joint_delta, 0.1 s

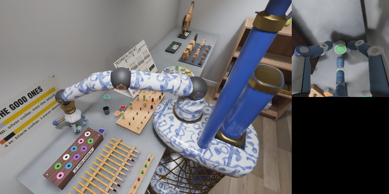R joints -34 72 -14 50 16 60 73, 609 302 29, 0 0 -100, 63 -78 -1, 36, tips 0 -27 147, 23 13 146, -22 13 146. Torso joints 580. Base. Camera 10 593 822, 33 -63 -70, -88 -47 2

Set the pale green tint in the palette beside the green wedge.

R500506501498501494500501t500501500i500499500m501500500 B500500500
